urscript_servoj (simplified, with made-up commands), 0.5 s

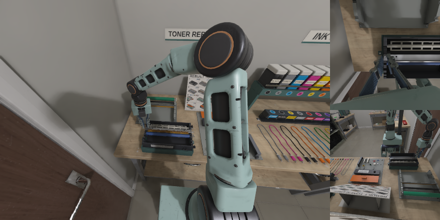R joints -5 34 44 104 -29 54 -134, 409 295 1018, 0 -1 -100, 27 -96 1, 15. Torso joints 422. Base. Camera 1 141 1562, 71 6 -70, 8 -100 0
servoj([-0.0811, 0.5984, 0.7667, 1.8138, -0.5124, 0.9401, -2.3371])
rq_move(227)
set_torso([0.422])
set_base([0.000, 0.000, 0.0000])

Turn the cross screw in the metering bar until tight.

servoj([-0.0791, 0.6349, 0.7737, 1.8184, -0.5516, 0.9247, -2.5154])
set_base([0.000, 0.000, 0.0001])
